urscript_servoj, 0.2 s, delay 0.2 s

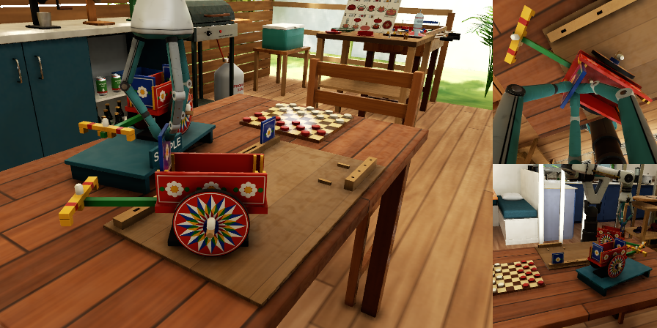R joints 106 26 -106 89 -77 79 20, 535 -13 197, -1 3 -100, -77 -64 -1, 1, tips 0 -11 199, 3 3 199, -5 3 198. Torso joints 335. Base. Camera 75 372 410, 56 -72 -41, -78 -62 2
servoj([1.8451, 0.4498, -1.8561, 1.5452, -1.3403, 1.3705, 0.3453])
rq_move(253)
set_thumb([0.000, -0.011, 0.199])
set_index([0.003, 0.003, 0.199])
set_middle([-0.005, 0.003, 0.198])
set_torso([0.335])
set_base([0.000, 0.000, 0.0000])

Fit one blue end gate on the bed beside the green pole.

servoj([1.8285, 0.4481, -1.8632, 1.5460, -1.3550, 1.3543, 0.3484])
rq_move(239)
set_thumb([0.000, 0.005, 0.193])
set_index([-0.014, -0.008, 0.190])
set_middle([0.013, -0.007, 0.189])
set_base([0.000, 0.000, 0.0001])
